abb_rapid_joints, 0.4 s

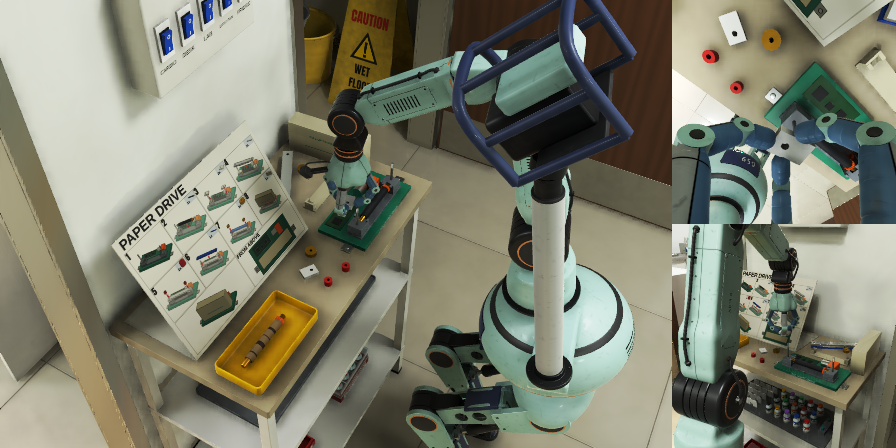R joints -5 -4 112 -1 59 93, 370 31 121, 1 1 -100, 3 -100 -1, 23, tips 0 -17 131, 19 8 133, -19 8 133. Torso joints 143. Base. Camera -7 1120 1272, 24 -65 -72, -94 -34 0
MoveAbsJ [-4.8,-3.5,112.3,-0.8,59.3,93.1], vmax, fine, tool0;
g_MoveTo 23.3;
Set_thumb [0.0,-17.1,130.6];
Set_index [19.3,8.0,132.7];
Set_middle [-19.4,7.8,132.8];
Set_torso [142.8];
Set_base [0.0,0.0,0.0];

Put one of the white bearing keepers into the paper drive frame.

MoveAbsJ [-1.0,-4.1,116.3,-0.2,56.5,101.1], vmax, fine, tool0;
g_MoveTo 8.6;
Set_thumb [0.0,-15.4,129.4];
Set_index [8.9,5.6,127.4];
Set_middle [-8.9,5.1,127.5];
